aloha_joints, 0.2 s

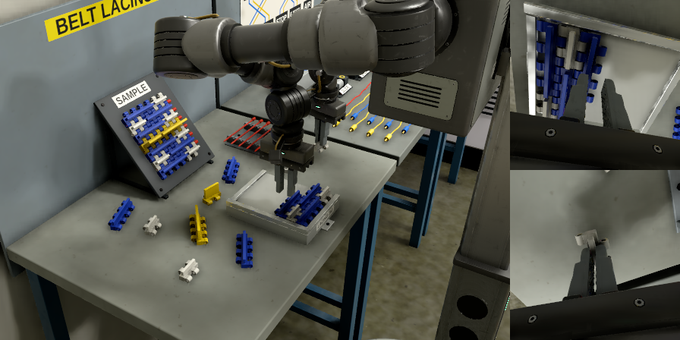R joints 80 21 -122 116 -61 -24 -78, 373 -170 55, 0 0 -100, 98 -19 0, 5. L joints 80 11 -119 124 -69 -25 110, 323 116 82, 0 0 -100, 100 -1 0, 18. Torso joints 905. Base. Camera -181 1057 815, 44 -71 -54, -85 -53 0
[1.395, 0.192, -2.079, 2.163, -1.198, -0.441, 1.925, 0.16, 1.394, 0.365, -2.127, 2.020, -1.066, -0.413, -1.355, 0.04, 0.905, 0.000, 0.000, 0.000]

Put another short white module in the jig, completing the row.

[1.460, 0.249, -2.051, 2.100, -1.170, -0.342, 1.757, 0.16, 1.445, 0.274, -2.090, 2.074, -1.136, -0.362, -1.225, 0.00, 0.906, 0.000, 0.000, 0.000]
